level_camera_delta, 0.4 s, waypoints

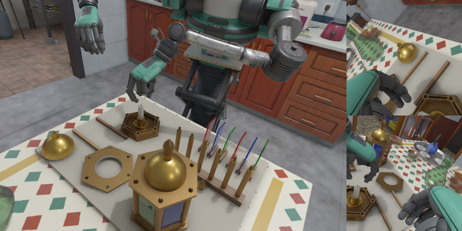R -226 270 721, 25 96 -9, 3 -10 -99, 30, tips 15 24 124, 21 69 126, 4 69 125, -12 70 122, -28 72 109. L -66 364 584, 0 100 -1, 83 1 56, 34, tips 15 -22 124, 24 -71 125, 6 -71 126, -10 -40 66, -21 -39 59. Base. Camera 515, 6 60 80, 99 -10 0

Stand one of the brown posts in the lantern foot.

R500500500500500500499t500501500i500500500m500500500r500500500 L598472385501500501501t500501500i500499500m500500500r500500499l500500500 B500500500
